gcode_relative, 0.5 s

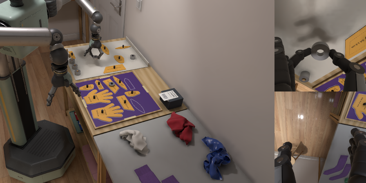R 491 -301 339, -1 0 -100, 50 87 0, 126, tips 0 -75 145, 23 74 147, 0 74 147, -23 74 147. L 292 461 85, 0 0 -100, 100 -5 0, 36, tips 0 28 144, 23 -87 141, 0 -25 146, -23 -82 144. Base. Camera 1064 -1123 1197, -19 75 -63, 94 32 10

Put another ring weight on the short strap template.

T2 G91 G1 X66.7 Y-121.1 Z-0.2 A0.0 B0.0 C0.0 S20.6
